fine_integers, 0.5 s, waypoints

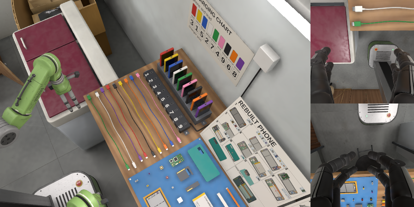R 343 -181 112, 0 0 -100, 0 100 0, 24, tips 18 -20 147, 18 20 147, -18 20 147, -18 -20 147. L 405 341 137, 0 0 -100, 0 -100 0, 126, tips 18 74 147, 18 -74 147, -18 -74 147, -18 74 147. Base. Camera 535 -315 1172, 18 37 -91, 88 -47 -2
34281,-18110,11178,-7,-31396,12,2372,1842,-2020,14658,1842,1953,14672,-1842,1953,14672,-1842,-1956,14673,40535,34112,13681,-31407,12,11,12610,1842,7400,14658,1842,-7408,14653,-1842,-7408,14653,-1842,7407,14654,0,0,0

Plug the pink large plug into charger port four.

34281,-18110,11178,-7,-31407,6,2373,1842,-2034,14660,1842,1988,14682,-1842,1988,14682,-1842,-1990,14683,40535,34112,13681,-31403,12,-6,12610,1842,7400,14658,1842,-7408,14653,-1842,-7408,14653,-1842,7407,14654,11078,7451,192
